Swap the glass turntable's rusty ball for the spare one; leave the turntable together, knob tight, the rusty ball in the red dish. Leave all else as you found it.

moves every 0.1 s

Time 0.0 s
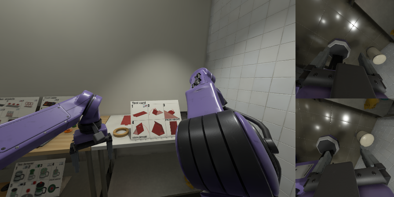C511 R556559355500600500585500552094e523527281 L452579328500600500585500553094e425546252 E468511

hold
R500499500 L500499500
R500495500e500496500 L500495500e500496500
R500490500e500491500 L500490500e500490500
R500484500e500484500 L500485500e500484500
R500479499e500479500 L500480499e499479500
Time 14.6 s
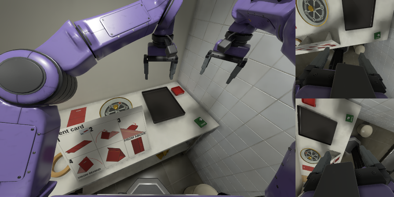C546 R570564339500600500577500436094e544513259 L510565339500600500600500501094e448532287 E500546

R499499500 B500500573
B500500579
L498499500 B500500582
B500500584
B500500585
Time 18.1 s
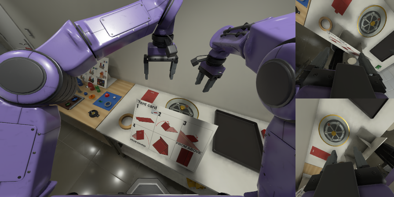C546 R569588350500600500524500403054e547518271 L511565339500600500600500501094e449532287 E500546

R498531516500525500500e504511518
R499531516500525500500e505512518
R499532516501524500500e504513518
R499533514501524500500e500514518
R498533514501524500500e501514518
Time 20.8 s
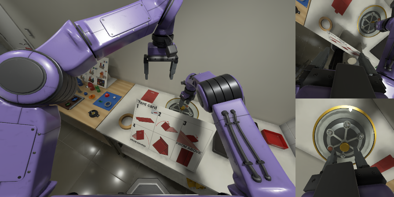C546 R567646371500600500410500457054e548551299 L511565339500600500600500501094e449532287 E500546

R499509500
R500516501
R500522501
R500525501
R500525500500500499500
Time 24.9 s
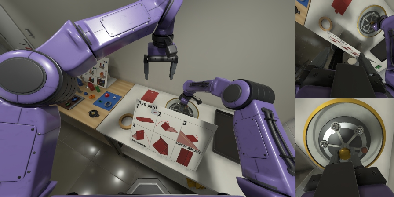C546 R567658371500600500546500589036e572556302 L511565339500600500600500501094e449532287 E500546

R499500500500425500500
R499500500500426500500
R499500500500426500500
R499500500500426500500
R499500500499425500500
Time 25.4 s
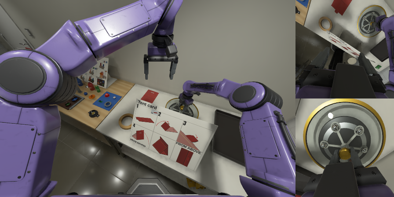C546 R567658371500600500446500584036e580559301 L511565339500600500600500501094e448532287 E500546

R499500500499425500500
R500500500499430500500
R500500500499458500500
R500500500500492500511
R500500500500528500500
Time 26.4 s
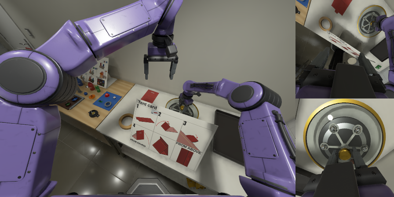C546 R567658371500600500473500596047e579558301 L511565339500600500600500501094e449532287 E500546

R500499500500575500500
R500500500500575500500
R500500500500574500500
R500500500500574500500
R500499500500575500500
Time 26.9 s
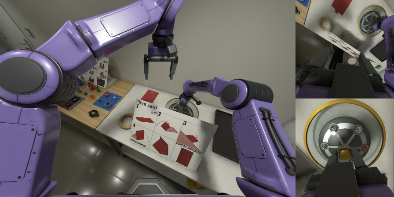C546 R567658371500600500570500572047e571556302 L511565339500600500600500501094e449532287 E500546

R500500500500575500500
R500500500500575500500
R500500500500574500500
R500500500500574500500
R500499500500574500500
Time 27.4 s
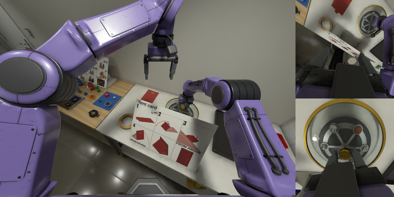C546 R567658371500600500597500476047e563555302 L511565339500600500600500501094e449532287 E500546

R500500500500575500500
R500500500500575500500
R500500500500575500500
R500499500500574500500
R500499500500574500500
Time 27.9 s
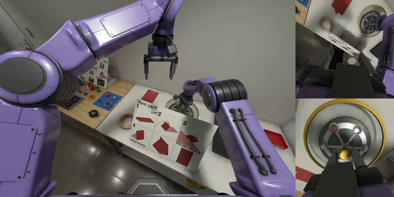C546 R567658371500600500528500404047e556556302 L511565339500600500600500501094e449532287 E500546

R500500500500575500500
R500500499500575500500
R500500499500569500500
R500500500500542500500
R500500500500508500460
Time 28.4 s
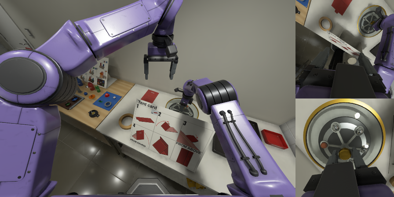C546 R567658371500600500444500417047e551558302 L511565339500600500600500501094e449532287 E500546

R500500500500472500460
R500500500500447500463
R500500500500433500500
R500500500500427500500
R500500500500426500500
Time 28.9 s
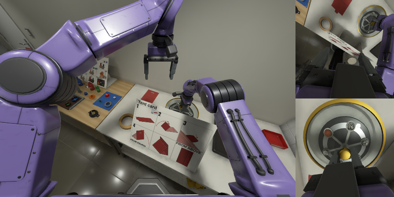C546 R567658371500600500516500401037e554557303 L511565339500600500600500501094e449532287 E500546

R500500500500425500500
R500500500500425500500
R500500500500425501500
R500500500500425501500
R500500500499425500500
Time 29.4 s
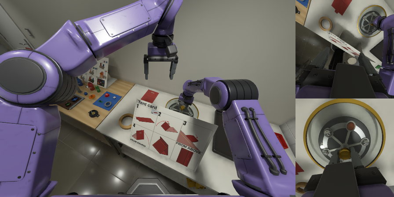C546 R567658371500600500593500464037e561555302 L511565339500600500600500501094e449532287 E500546

R500500500499425500500
R500500500499425500500
R500500500500426500500
R500500500500426500500
R500500500500425500500
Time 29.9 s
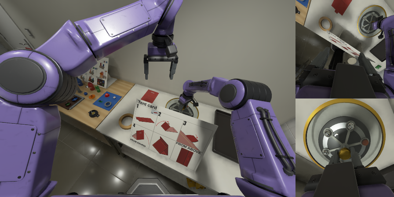C546 R567658371500600500578500563037e569555302 L511565339500600500600500501094e449532287 E500546

R500500500499425500500
R499500500499425500500
R499500500499426500500
R499500500499425501500
R499500500499425501500
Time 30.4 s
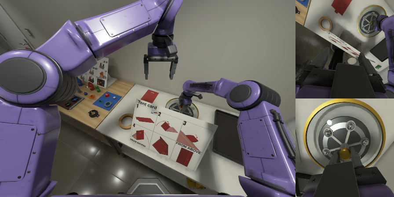C546 R567658371501600500485500599037e577558301 L511565339500600500600500501094e448532287 E500546

R499500500499425501500
R499500500499426500500
R500500500499426500500
R500500500499429500500
R500500500500448500500
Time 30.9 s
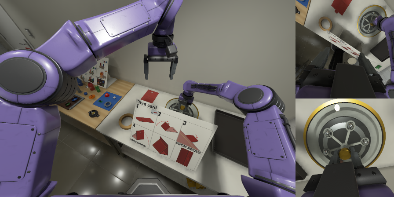C546 R567658371500600500408500539037e584561300 L511565339500600500600500501094e448532287 E500546

hold
R500500500500489500500
hold
hold
hold
R500500500500509500510
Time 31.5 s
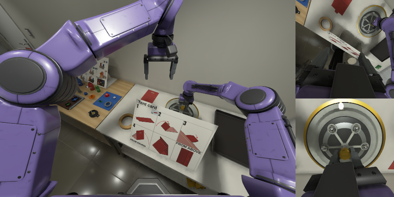C546 R567658371500600500403500523037e586563300 L511565339500600500600500501094e449532287 E500546

R500500500500521500500
R499500500500540500500
R499499500500557500500
R500499499500568500500
R500499500500573500500
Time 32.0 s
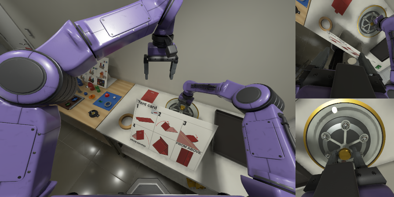C546 R567658371500600500429500571047e582560301 L511565339500600500600500501094e449532287 E500546

R500500500500574500500
R500500500500575500500
R500499500500574500500
R500499500500574500500
R500500500500574500500
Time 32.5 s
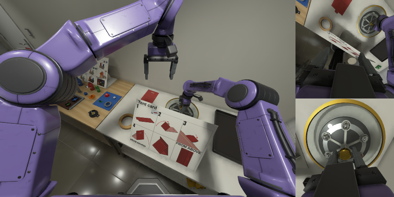C546 R567658371500600500525500597047e574556301 L511565339500600500600500501094e449532287 E500546

R500500500500575500500
R500500500500575500500
R500499500499575500500
R500499500499575500500
R500499500500574500500
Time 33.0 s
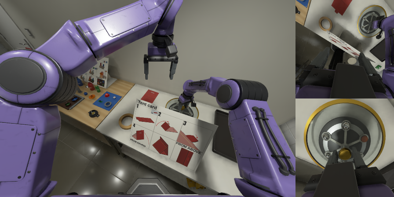C546 R567658371500600500596500527047e566555302 L511565339500600500600500501094e449532287 E500546

R500500499500574500500
R500500499500574500500
R500500500500575500500
R500500500500575500500
R500500500500575499500
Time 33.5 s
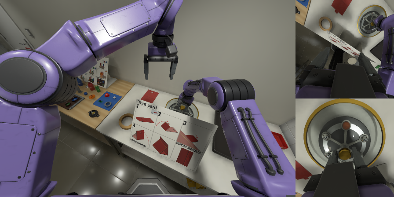C546 R567658371500600500572500430047e559555302 L511565339500600500600500501094e449532287 E500546

R500500500500574499500
R500500500500574500500
R500500500500575500500
R500500500500575500500
R500500500500569500500
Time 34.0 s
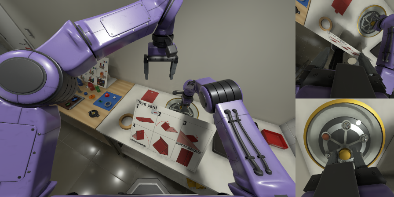C546 R567658371500600500476500403047e552557302 L511565339500600500600500501094e449532287 E500546

R500500500501542500500
R500499500500508500460
R500499500500472500460
R500499500500447500460
R500499500500433500490
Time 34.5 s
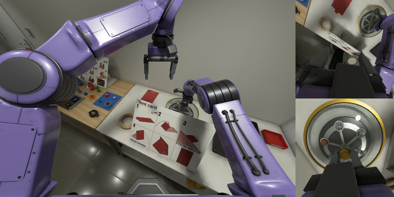C546 R567658371500600500466500406036e552557302 L511565339500600500600500501094e449532287 E500546

R500499500500427500490
R500499500500426500490
R500499500500425500500e513497500
R500499500500425500500
R500499500500425500500
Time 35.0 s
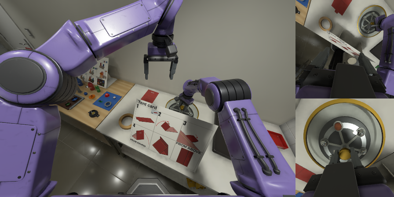C546 R567658371500600500563500422036e558555302 L511565339500600500600500501094e449532287 E500546

R500499500500425500500
R500499500500425500500
R500499500500425500500
R500499500500425500500
R500499500499425500500
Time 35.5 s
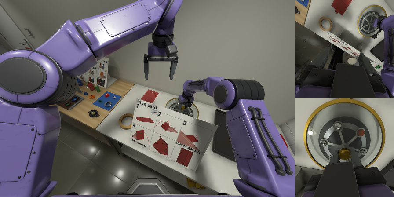C546 R567658371500600500599500516036e565555302 L511565339500600500600500501094e449532287 E500546

R500499500499426500500
R500499500499426500500
R500499500500426500500
R500499500500425501500
R500499500500425501500
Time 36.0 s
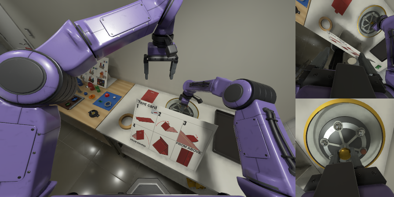C546 R567658371500600500536500593036e574556302 L511565339500600500600500501094e449532287 E500546

R500499500500425500500
R500499500499425500500
R500499500499425500500
R500499500499426500500
R500499500499426500500
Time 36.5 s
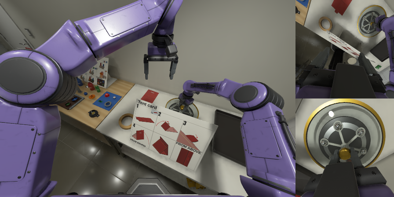C546 R567658371500600500437500578036e581559301 L511565339500600500600500501094e449532287 E500546

R500499500499431500500
R500499500499458500500
R500500500500491500511
R500500500500528500500
R499500499500553500500
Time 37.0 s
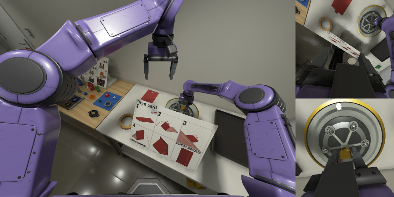C546 R567658371500600500409500541047e584561300 L511565339500600500600500501094e449532287 E500546

R499500499500567500500
R499499500500573500500
R500500500500574500500
R500499500500575500500
R500500500500575500500
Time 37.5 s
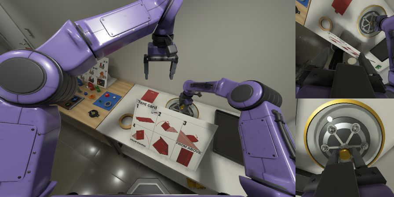C546 R567658371500600500483500599047e577557301 L511565339500600500600500501094e449532287 E500546

R500500500500575500500
R500500500500575500500
R500499500500574500500
R500499500500574500500
R500499500500574500500
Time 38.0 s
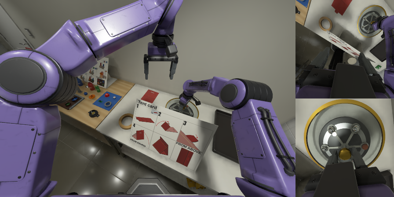C546 R567658371500600500577500564047e569555302 L511565339500600500600500501094e449532287 E500546

R500500500500575500500
R500500500500575500500
R500500499500575500500
R500500499500574500500
R500500499500574500500
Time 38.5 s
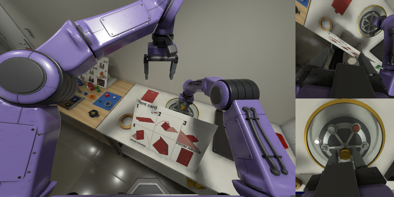C546 R567658371500600500594500465047e561555302 L511565339500600500600500501094e449532287 E500546

R500500500500574500500
R500500500500575500500
R500500500500575500500
R500500500500575500500
R500499500500575500500
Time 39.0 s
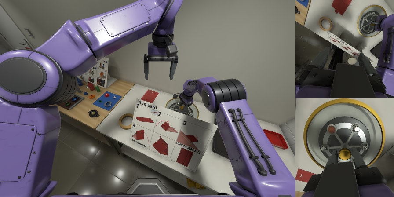C546 R567658371500600500517500402047e554556302 L511565339500600500600500501094e449532287 E500546

R500499500500575500500
R499500500500571500500
R500500500500551499500
R500500500500529499500
hold
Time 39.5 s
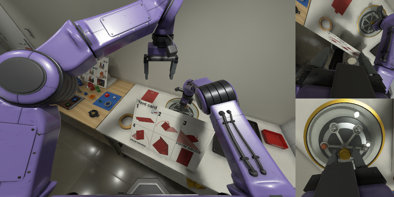C546 R567658371500600500437500422047e550558302 L511565339500600500600500501094e449532287 E500546

hold
hold
hold
R500500500500490500460
R499500500500479500460
